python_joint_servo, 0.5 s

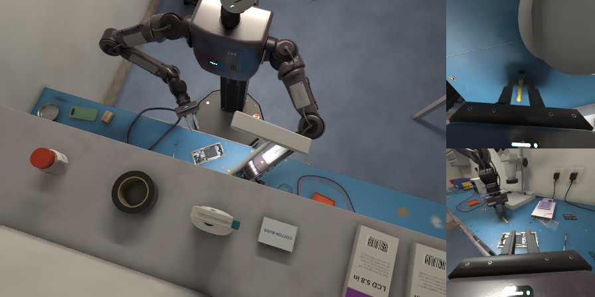R joints 48 67 -124 132 48 -12 36, 352 -78 148, 72 62 -32, 65 -76 0, 20. L joints 81 40 -112 83 -55 8 -153, 491 189 24, -6 -21 -98, 96 -28 0, 31. Torso joints 747. Base. Camera 781 200 1459, -27 -8 -96, -30 95 0
right.servo_j([0.833, 1.172, -2.173, 2.305, 0.842, -0.214, 0.622])
right.gripper.move(0.020)
left.servo_j([1.414, 0.699, -1.963, 1.444, -0.963, 0.135, -2.663])
left.gripper.move(0.031)
torso.move(0.747)
base.move(0.000, 0.000, 0.000)

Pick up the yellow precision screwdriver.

left.servo_j([1.400, 0.689, -1.967, 1.429, -0.950, 0.132, -2.669])
